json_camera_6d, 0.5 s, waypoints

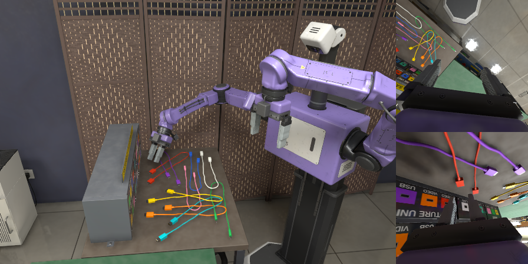R -209 125 1387, -35 93 -7, 83 27 -49, 30. L 209 13 882, -2 89 46, 59 38 -71, 94. Camera 821, 1 -89 -46
{"right": {"position": [-0.209, 0.125, 1.387], "rotation": [0.442, 0.234, 0.866, 0.827, 0.268, -0.494], "gripper": 0.030}, "left": {"position": [0.209, 0.013, 0.882], "rotation": [0.806, -0.260, 0.532, 0.592, 0.376, -0.712], "gripper": 0.094}}

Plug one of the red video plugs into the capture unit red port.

{"right": {"position": [-0.212, 0.171, 1.407], "rotation": [0.468, 0.201, 0.861, 0.817, 0.272, -0.508], "gripper": 0.030}, "left": {"position": [0.208, 0.013, 0.881], "rotation": [0.805, -0.261, 0.533, 0.593, 0.376, -0.712], "gripper": 0.094}}
